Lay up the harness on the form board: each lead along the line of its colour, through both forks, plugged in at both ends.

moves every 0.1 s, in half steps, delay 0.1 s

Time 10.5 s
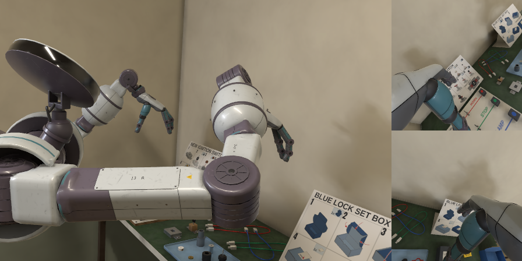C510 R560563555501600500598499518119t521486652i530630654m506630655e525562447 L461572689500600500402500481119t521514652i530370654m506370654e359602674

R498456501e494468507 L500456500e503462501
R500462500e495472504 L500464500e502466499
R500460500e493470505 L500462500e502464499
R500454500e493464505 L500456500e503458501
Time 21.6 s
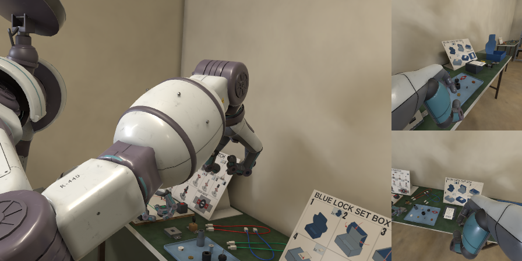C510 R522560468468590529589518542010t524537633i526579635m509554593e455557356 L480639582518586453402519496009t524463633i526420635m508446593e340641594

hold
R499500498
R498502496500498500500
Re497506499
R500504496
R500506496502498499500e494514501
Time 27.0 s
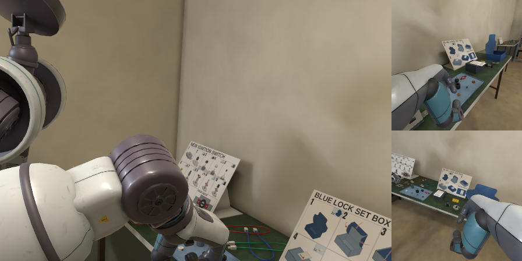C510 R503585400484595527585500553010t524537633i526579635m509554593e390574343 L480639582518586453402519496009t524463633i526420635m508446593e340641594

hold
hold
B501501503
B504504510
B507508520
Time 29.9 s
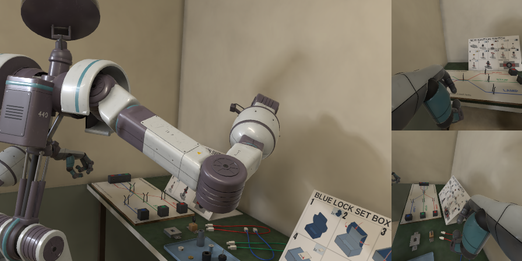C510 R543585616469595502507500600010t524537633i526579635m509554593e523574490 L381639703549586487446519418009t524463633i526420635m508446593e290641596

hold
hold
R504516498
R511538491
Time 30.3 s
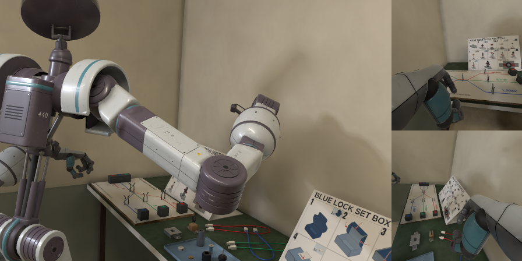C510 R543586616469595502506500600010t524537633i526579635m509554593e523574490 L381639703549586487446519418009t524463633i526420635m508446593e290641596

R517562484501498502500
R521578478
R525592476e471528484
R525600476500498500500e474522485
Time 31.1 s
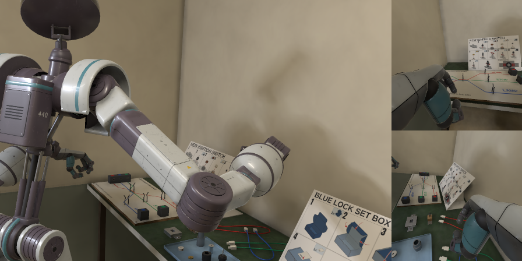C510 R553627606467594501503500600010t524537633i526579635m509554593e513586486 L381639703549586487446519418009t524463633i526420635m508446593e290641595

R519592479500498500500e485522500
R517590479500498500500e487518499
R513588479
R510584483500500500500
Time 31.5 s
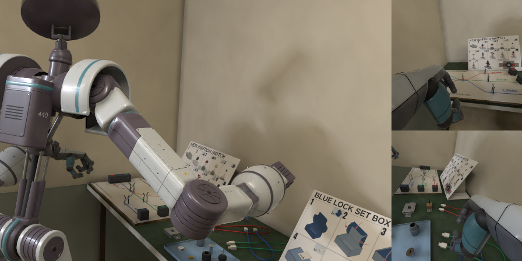C510 R556645602466594501502500600010t524537633i526579635m509554593e510591486 L381639703549586487446519418009t524463633i526420635m508446593e290641596

R504576485
R502568488
R496552491
R493536494500498500500
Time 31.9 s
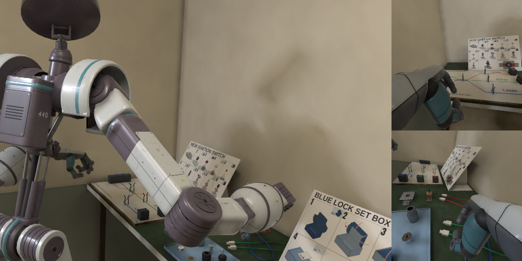C510 R556660600465594501502500600010t524537633i526579635m509554593e507596488 L381639703549586487446519418009t524463633i526420635m508446593e290641596

R495518498
hold
hold
hold
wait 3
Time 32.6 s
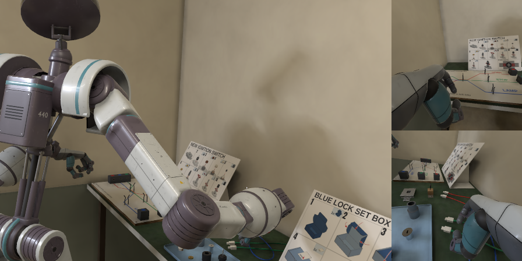C510 R556662599465594501501499600010t524537633i526579635m509554593e506597488 L381639703549586487446519418009t524463633i526420635m508446593e290641596

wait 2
Re492510501
Re475540513
R500500500e461564526
R500500500e458570533
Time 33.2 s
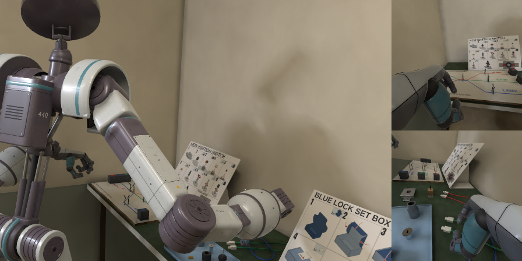C510 R556662599465594501501499600010t524537633i526579635m509554593e501604491 L381639703549586487446519418009t524463633i526420635m508446593e290641596

Re460566539
Re460564543
Re462560549
Re464558553
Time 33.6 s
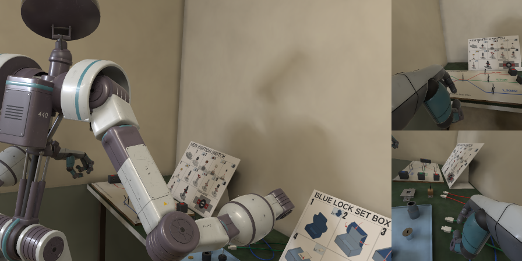C510 R556662599465594502501499600010t524537633i526579635m509554593e493618500 L381639703549586487446519418009t524463633i526420635m508446593e290641596

Re465554556
Re466552558
Re473542553
hold
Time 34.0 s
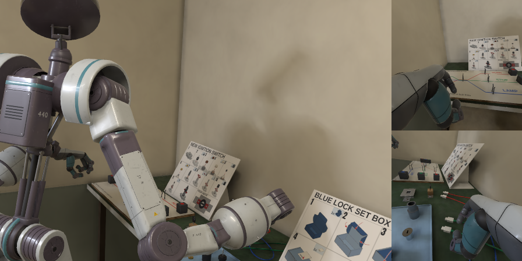C510 R556662599466594502501499600010t524537633i526579635m509554593e486629512 L381639703549586487446519418009t524463633i526420635m508446593e290641595

hold
R502498499
hold
hold
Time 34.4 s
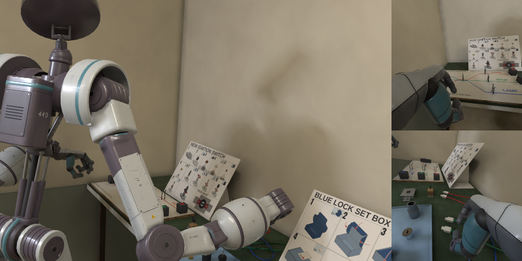C510 R556662599465594501501499600010t524537633i526579635m509554593e486630513 L381639703549586487446519418009t524463633i526420635m508446593e290641596

R496510500
R492520501500498500500
R489524500500496500500
R489522500500496500500
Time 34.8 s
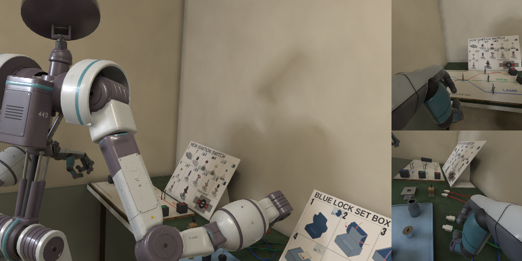C510 R554665599465594500500499600010t524537633i526579635m509554593e484630513 L381639703549586487446519418009t524463633i526420635m508446593e290641596

R487520501500496500500
R485516500
R487512499
R487508499
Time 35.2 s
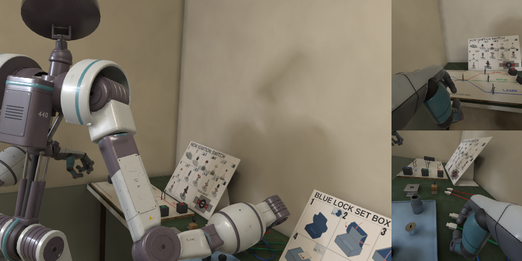C510 R551669599466594500498499600010t524537633i526579635m509554593e482631513 L381639703549586487446519418009t524463633i526420635m508446593e290641596

hold
hold
R500504500500498500500
hold
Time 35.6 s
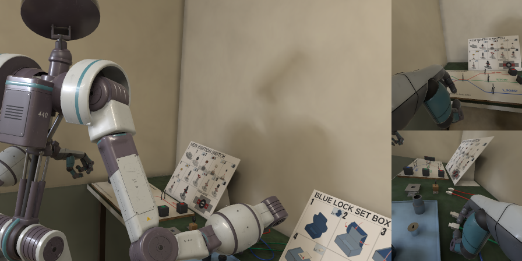C510 R551669599466594500497499600009t524537633i526579635m509554593e482631512 L381639703549586487446519418009t524463633i526420635m508446593e290641596

hold
hold
Rt500503500i500498500
Rt500505500i500496500
hold
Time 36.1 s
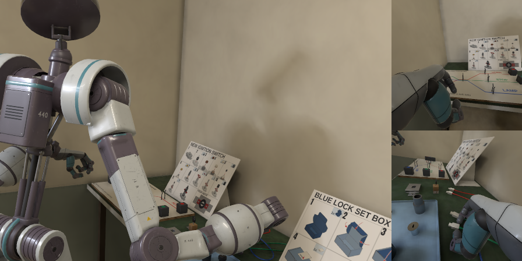C510 R551669599466594500497499600006t524539633i526578635m509554593e482631512 L381639703549586487446519418009t524463633i526420635m508446593e290641596

Rt500503500i501496500
Rt500502500i501495500
Rt500502500
Rt500503500i500495500
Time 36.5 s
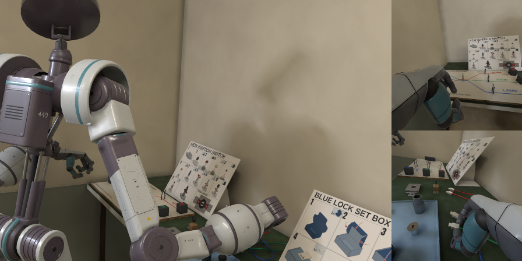C510 R551669599466594500497499600002t524542633i527575636m509554593e482631513 L381639703549586487446519418009t524463633i526420635m508446593e290641596

Rt500501499i500498499m500500499
Rt501504498i501495498m500500496
Rt501507497i502492496
Rm500500496
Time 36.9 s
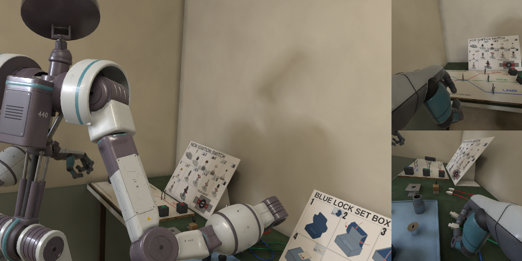C510 R551669599466594500497499600000t524543633i527574635m509554591e482631513 L381639703549586487446519418009t524463633i526420635m508446593e290641596

Ri501493497m500500496
Rm500500496
Rm500500496
Rm500500496
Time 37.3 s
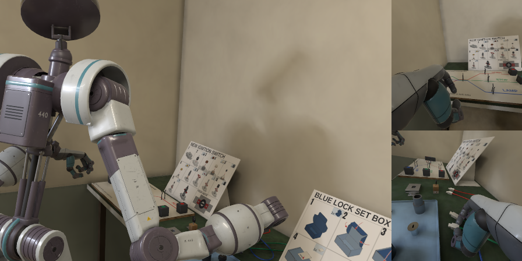C510 R551669599466594500497499600000t524544633i527573635m509555585e482631512 L381639703549586487446519418009t524463633i526420635m508446593e290641596

hold
Rm500500496
hold
hold
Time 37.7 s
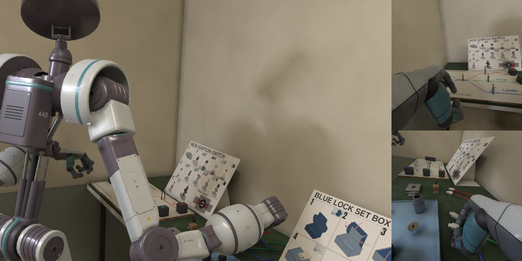C510 R551669599466594500497499600000t524544633i527573635m509555580e482631512 L381639703549586487446519418009t524463633i526420635m508446593e290641596

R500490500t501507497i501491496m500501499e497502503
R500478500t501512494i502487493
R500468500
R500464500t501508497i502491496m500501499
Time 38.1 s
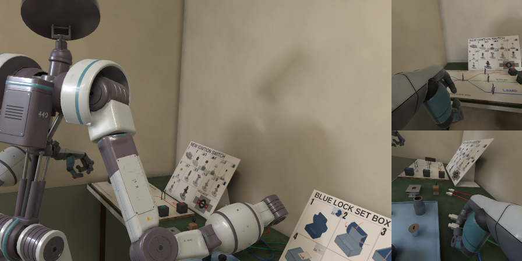C510 R551666599466594500497499600000t524544633i527573635m509555579e482631513 L381639703549586487446519418009t524463633i526420635m508446593e290641596

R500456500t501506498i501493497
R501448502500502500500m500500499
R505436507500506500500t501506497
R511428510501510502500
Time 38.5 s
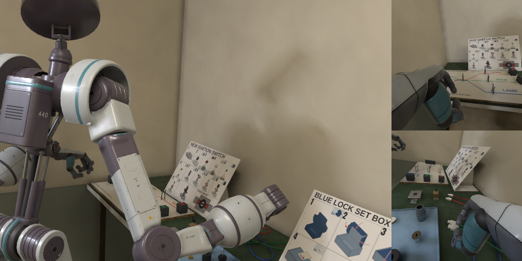C510 R551654600466594500499499600000t524544633i527573636m509556578e484629511 L381639703549586487446519418009t524463633i526420635m508446593e290641595

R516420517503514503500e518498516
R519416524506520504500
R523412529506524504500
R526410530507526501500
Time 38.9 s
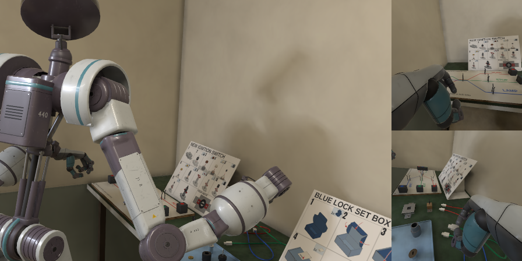C510 R554638604465593507511496599000t524544633i527573636m509556578e489629515 L381639703549586487446519418009t524463633i526420635m508446593e290641595

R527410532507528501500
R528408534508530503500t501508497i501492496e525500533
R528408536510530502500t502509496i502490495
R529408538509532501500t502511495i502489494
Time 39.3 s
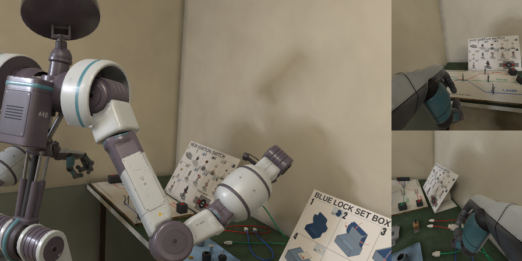C510 R561615613466592521535491593000t524544633i527573636m509556578e495628522 L381639703549586487446519418009t524463633i526420635m508446593e290641596

R528406536508532499500t502512494i503488493
R525406533508532499500t502514493i503486492e530492535
R524406531510532498500
R522404530510532498500t502515493i502485492
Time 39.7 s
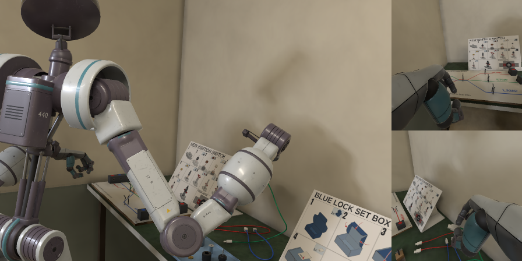C510 R568594620474590534556485581000t524544633i528573636m509556578e502626529 L381639703549586487446519418009t524463633i526420635m508446593e290641596

R520404526510532498500
R517406523509530496500
R513406520509528496500e537476530
R512408519509528496500e538474532
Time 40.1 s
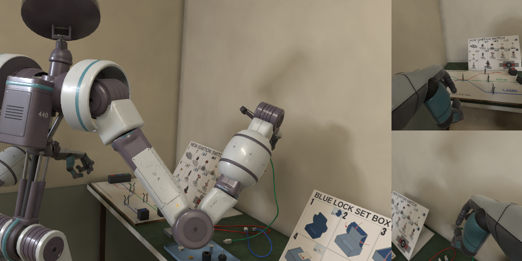C510 R572576625483588544571480568000t524544633i528573636m509556578e511620534 L381639703549586487446519418009t524463633i526420635m508446593e290641596

R510410518507528497500
R508412514507526495500
R507412510508526494500
R504416509507524495500
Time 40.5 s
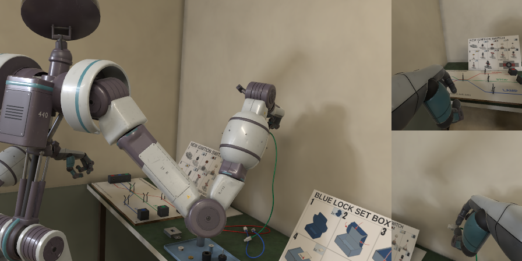C510 R574556629495586551583475550000t524544633i528573636m509556578e520612539 L381639703549586487446519418009t524463633i526420635m508446593e290641596

R503420507507522495500
R502422506506522493500
R502426504506520493500
R499432503505518496500
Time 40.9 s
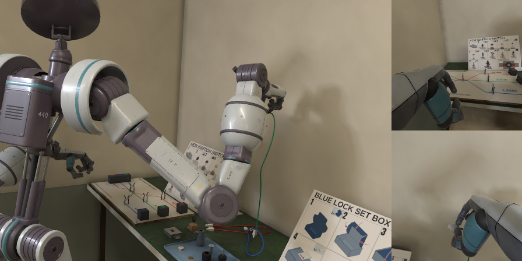C510 R576536631509583555589469533000t524544633i528573636m509556578e530602541 L381639703549586487446519418009t524463633i526420635m508446593e290641596

R499448503503514497500
R498462501503510497500
R500482500
Rt502511494i502488493
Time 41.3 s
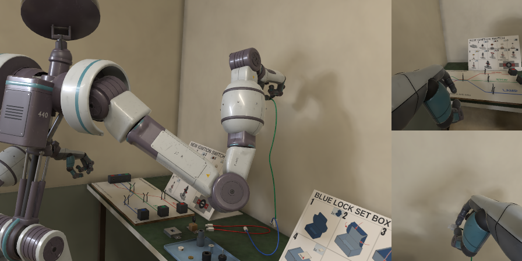C510 R575528631515581556591466525000t524544633i528573636m509556578e534595542 L381639703549586487446519418009t524463633i526420635m508446593e290641596

Rt501507497i501492496
Rt501506497
hold
hold
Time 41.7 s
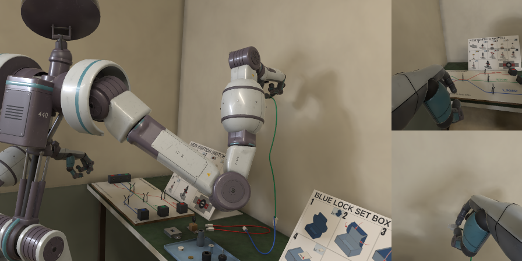C510 R576528631515581556591466525000t524544633i528573636m509556578e534596542 L381639703549586487446519418009t524463633i526420635m508446593e290641596

hold
hold
hold
hold
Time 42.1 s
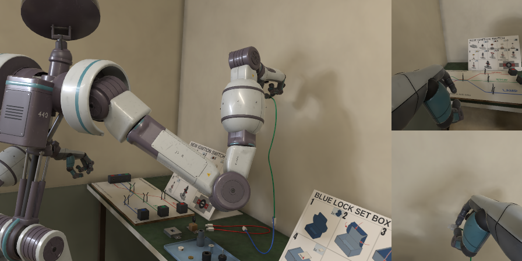C510 R576528631515581556591466525000t524544633i528572636m509556578e534596542 L381639703549586487446519418009t524463633i526420635m508446593e290641596

hold
hold
hold
hold
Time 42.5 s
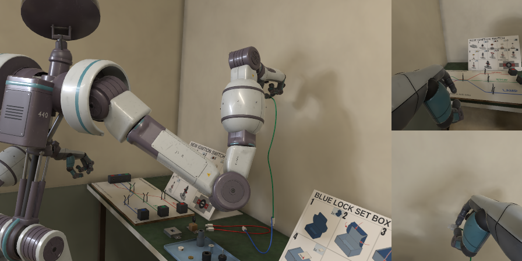C510 R576528631515581556591466525000t524544633i528572636m509556578e534596542 L381639703549586487446519418009t524463633i526420635m508446593e290641596

hold
hold
hold
hold
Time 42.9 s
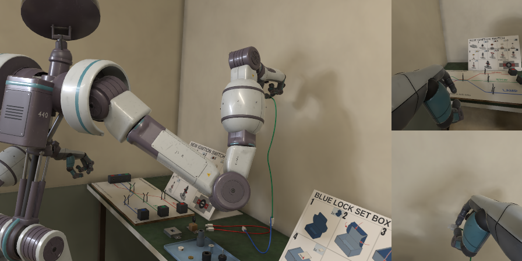C510 R576528631515581556591466525000t524544633i528572636m509556578e534596542 L381639703549586487446519418009t524463633i526420635m508446593e290641596

hold
hold
hold
hold
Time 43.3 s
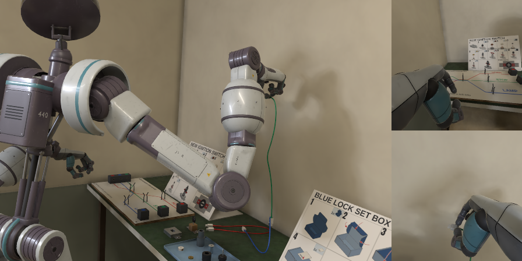C510 R576528631515581556591466525000t524544633i528572636m509556578e534596542 L381639703549586487446519418009t524463633i526420635m508446593e290641596

hold
hold
hold
hold
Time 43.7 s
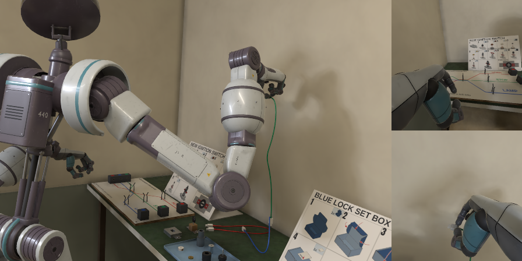C510 R576528631515581556591466525000t524544633i528572636m509556578e534596542 L381639703549586487446519418009t524463633i526420635m508446593e290641596

hold
hold
hold
hold
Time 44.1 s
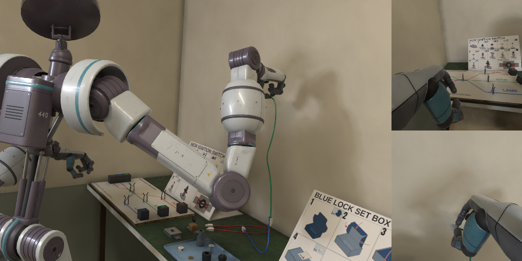C510 R576528631515581556591466525000t524544633i528572636m509556578e534596542 L381639703549586487446519418009t524463633i526420635m508446593e290641596

hold
hold
hold
hold
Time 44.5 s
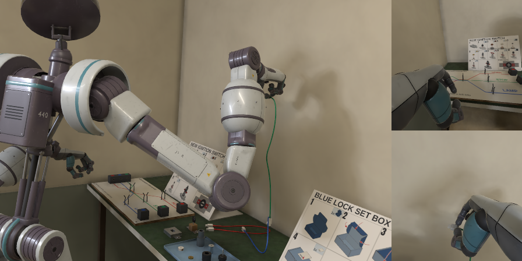C510 R576528631515581556591466525000t524544633i528572636m509556578e534596542 L381639703549586487446519418009t524463633i526420635m508446593e290641596

hold
hold
hold
R500514500498498501500
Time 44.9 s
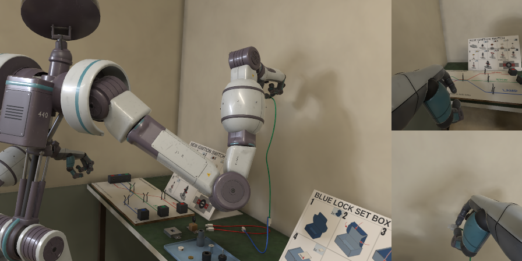C510 R576528631515581556591466525000t524544633i528572636m509556578e534596542 L381639703549586487446519418009t524463633i526420635m508446593e290641596

R500530500499496503500
R500540500500494504500
R498542501500494504500
R496544502498494505500
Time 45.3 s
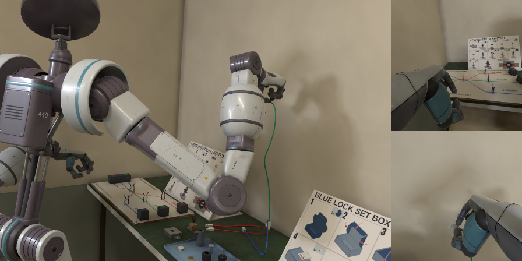C510 R575535631511582556591468528000t524544633i528572636m509556578e530602542 L381639703549586487446519418009t524463633i526420635m508446593e290641596

R492542501498492505500
R486538504499490507500
R478534505499490507500
R472526506498490510500
